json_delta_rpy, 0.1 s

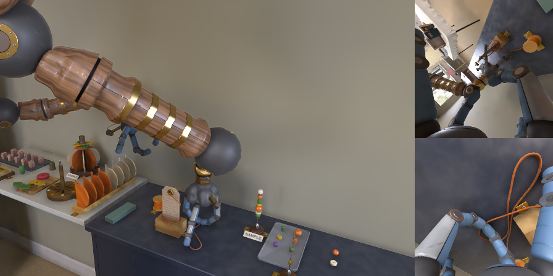R 690 -245 1, -1 3 -100, -24 97 3, 0, tips 0 -8 163, 145 0 158, 0 8 163, -142 0 161. L 652 -51 270, -19 -76 -62, -5 64 -77, 30, tips 0 25 163, 146 0 157, 0 -25 162, -146 0 157. Base. Camera -229 -818 746, 80 49 -35, 53 -85 3

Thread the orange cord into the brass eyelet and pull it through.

{"right": {"position": {"x": 0.0, "y": -0.6, "z": 1.3}, "index": {"index_x": -1.7, "index_y": 0.0, "index_z": 0.7}, "ring": {"ring_x": 3.7, "ring_y": 0.0, "ring_z": 2.6}}}
